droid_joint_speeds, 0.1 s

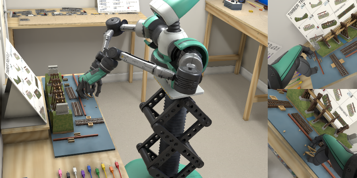R joints 86 53 -100 121 41 -58 66, 464 -98 24, 1 1 -100, 95 30 1, 38, tips 15 20 124, 24 73 126, 7 73 125, -10 40 66, -21 39 59. L joints 110 68 -95 118 70 -71 54, 504 232 203, 0 -1 -100, -100 0 0, 38, tips 15 -20 124, 24 -73 125, 6 -73 125, -10 -40 66, -21 -39 59. Torso joints 273. Base. Camera 777 1657 981, -28 -84 -46, -96 29 6

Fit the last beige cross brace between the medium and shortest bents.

[0.00, 0.00, 0.00, 0.01, 0.00, 0.00, 0.00, 0.80, 0.000, 0.010, 0.000, 0.000, -0.010, 0.005, 0.000, 0.000, 0.000, 0.000, 0.000, 0.000, 0.000, 0.000, 0.000, 0.00, 0.00, 0.00, 0.01, 0.00, 0.00, 0.00, 0.60, 0.000, 0.000, 0.000, 0.000, 0.000, 0.000, 0.000, 0.000, 0.000, 0.000, 0.000, 0.000, 0.000, 0.000, 0.000, -0.001, 0.000, 0.000, 0.00]
